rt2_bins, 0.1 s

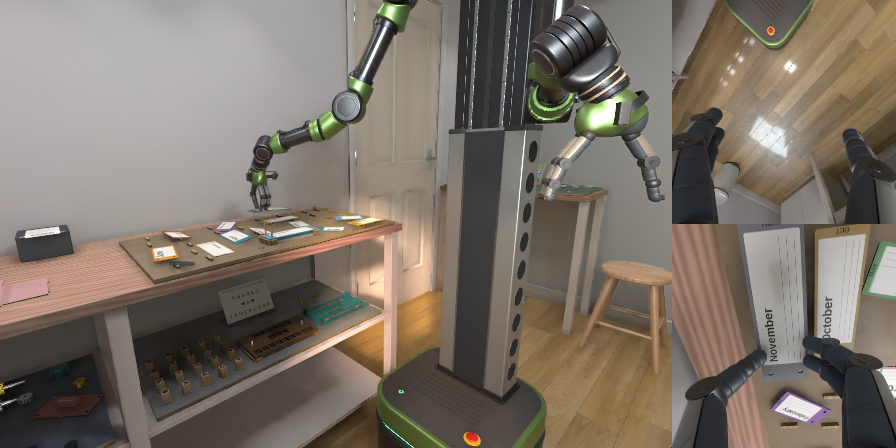R 363 -689 73, 0 -1 -100, -1 100 -1, 39, tips 0 -28 145, 12 28 147, -12 28 147. L 322 390 214, 0 0 -100, -58 82 0, 126, tips 0 75 145, 12 -74 147, -12 -74 147. Base. Camera 988 534 295, -62 -75 -22, -77 64 -3

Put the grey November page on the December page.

0 130 136 142 128 128 128 206 128 128 128 128 128 128 128 128 128 128 128 128 128 128 128 0 128 128 128 128 128 128 128 128 128 128 128 128
